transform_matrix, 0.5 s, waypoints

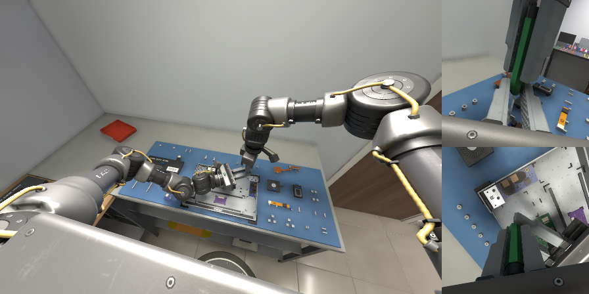R 511 -11 159, 0 0 -100, -97 24 0, 16. L 509 -8 127, 51 -86 0, -86 -51 0, 15. Base. Head 14 48. Camera 127 19 695, 65 16 -74, 24 -97 0
right matrix: -0.240 -0.971 -0.003 0.511 -0.971 0.240 0.000 -0.011 0.000 0.003 -1.000 0.159; gripper: 0.016
left matrix: 0.001 -0.859 0.512 0.509 -0.002 -0.512 -0.859 -0.008 1.000 0.000 -0.002 0.127; gripper: 0.015
base: 0.000 0.000 0.000
head: 0.243 0.836

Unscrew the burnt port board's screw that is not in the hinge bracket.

right matrix: -0.239 -0.971 -0.004 0.510 -0.971 0.239 0.000 -0.011 0.000 0.004 -1.000 0.159; gripper: 0.001
left matrix: 0.001 -0.859 0.512 0.510 -0.002 -0.512 -0.859 -0.008 1.000 0.000 -0.002 0.128; gripper: 0.028
base: 0.000 0.000 0.001
head: 0.241 0.836
